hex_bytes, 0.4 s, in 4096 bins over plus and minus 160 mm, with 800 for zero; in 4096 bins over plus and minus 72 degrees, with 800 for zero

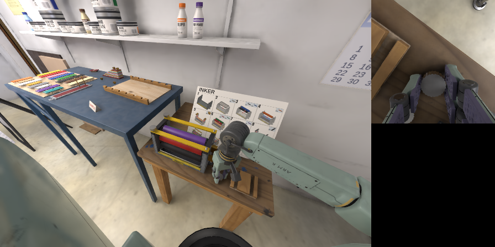R 149 512 268, 0 100 0, -98 0 -18, 29. Base. Head 32 39. Camera 1355, 0 64 77, 100 0 0

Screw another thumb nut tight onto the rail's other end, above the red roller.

7FF8017B0800800800FFF800800800800800
